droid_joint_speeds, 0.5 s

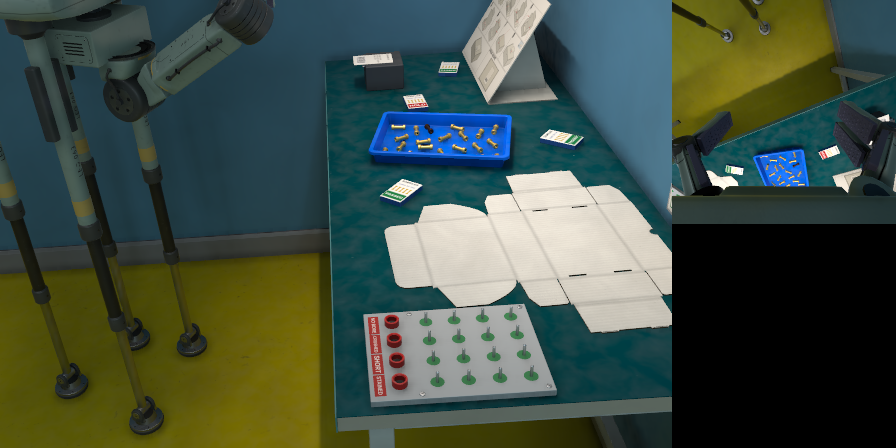R joints 0 119 -55 105 -50 111 -58, 382 319 300, 0 0 -100, 0 100 0, 120. Torso joints 534. Base. Camera 1354 -1311 839, -37 76 -53, 91 40 -7

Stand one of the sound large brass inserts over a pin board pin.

[0.00, 0.00, 0.00, 0.00, 0.00, 0.00, 0.00, 0.00, 0.000, 0.256, -0.121, -0.012]
